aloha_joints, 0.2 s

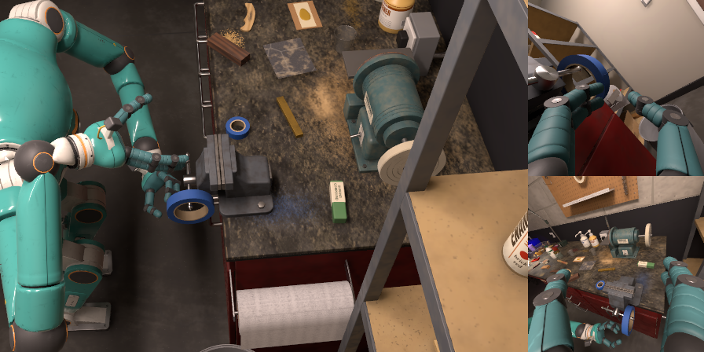R joints 43 88 58 142 -84 78 -35, 396 -239 1147, 85 44 -29, 39 -89 -22, 126, tips 0 -75 146, 12 74 147, -12 74 147. L joints 55 36 -68 105 -144 -22 -138, 360 -138 733, 21 -95 23, -66 -32 -68, 33, tips 0 26 145, 12 -25 147, -12 -24 146. Torso joints 320. Camera 476 -992 2060, 9 57 -82, 99 -11 3
[0.956, 0.631, -1.195, 1.836, -2.509, -0.384, -2.414, 0.26, 0.000, 0.026, 0.145, 0.012, -0.025, 0.147, -0.012, -0.024, 0.146, 0.758, 1.538, 1.011, 2.470, -1.472, 1.358, -0.610, 1.00, 0.000, -0.075, 0.146, 0.012, 0.074, 0.147, -0.012, 0.074, 0.147, 0.320]

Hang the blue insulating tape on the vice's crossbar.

[0.940, 0.655, -1.177, 1.868, -2.493, -0.357, -2.411, 0.37, 0.000, 0.035, 0.145, 0.012, -0.034, 0.147, -0.012, -0.033, 0.146, 0.758, 1.538, 1.011, 2.470, -1.472, 1.358, -0.610, 1.00, 0.000, -0.075, 0.146, 0.012, 0.074, 0.147, -0.012, 0.074, 0.147, 0.320]
